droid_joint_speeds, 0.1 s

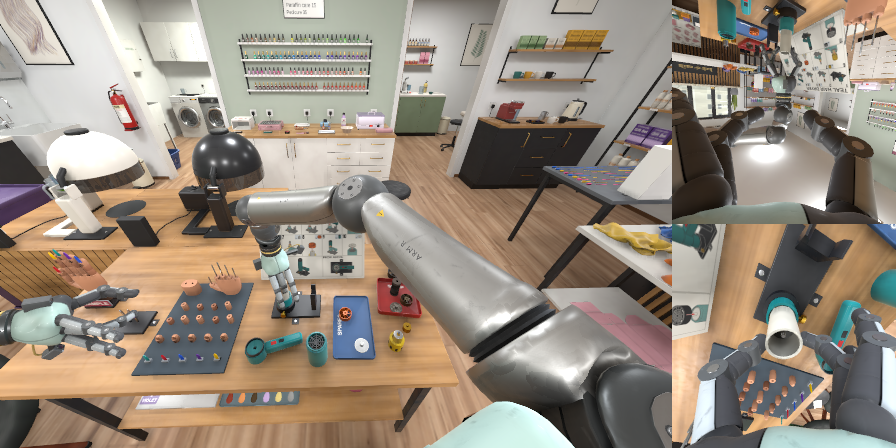R joints 97 0 -123 53 -69 26 -42, 643 -57 133, -4 -2 -100, -99 -14 4, 31, tips 0 -26 144, 23 78 145, 0 24 146, -23 79 145. L joints 81 71 -92 88 -31 55 -37, 584 267 293, 17 -93 -34, 98 17 0, 44, tips 0 31 145, 23 -101 131, 0 -30 147, -23 -101 131. Torso joints 766. Base. Head -24 36. Camera 136 -32 728, 74 -32 -59, -40 -92 0

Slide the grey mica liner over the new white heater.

[-0.20, -0.11, -0.09, -0.23, 0.11, -0.01, -0.05, 0.87, 0.000, 0.000, 0.000, 0.000, 0.000, 0.000, 0.000, 0.000, 0.000, 0.000, 0.000, 0.000, 0.00, 0.00, 0.00, -0.01, 0.00, 0.01, 0.00, 0.65, 0.000, 0.000, 0.000, 0.000, 0.000, 0.000, 0.000, 0.000, 0.000, 0.000, 0.000, 0.000, 0.000, 0.000, 0.000, 0.00, 0.00, 0.00]
